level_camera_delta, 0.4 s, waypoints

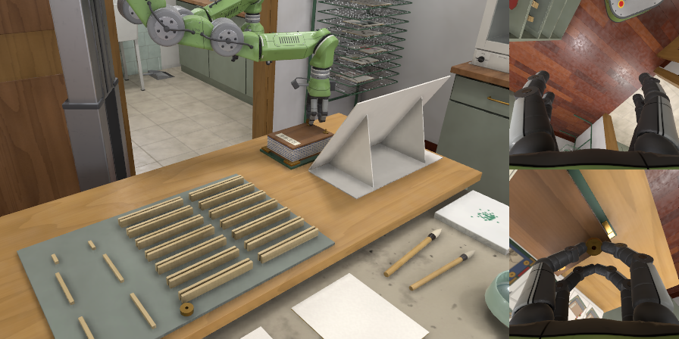R 215 567 1366, -1 100 0, -6 0 100, 17, tips 18 -16 145, 18 17 145, -18 5 141, -18 -4 141. L -3 482 1803, 0 100 -1, -96 0 29, 126, tips 19 74 147, 18 -74 147, -18 -74 147, -18 74 147. Base. Camera 651, 1 49 87, 100 -2 0

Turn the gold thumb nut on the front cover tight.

R492501484499612499485t500529484i500459475m500471482r500528481 L500500500500500500500t500499500i500500500m500501500r500500500 B500500500
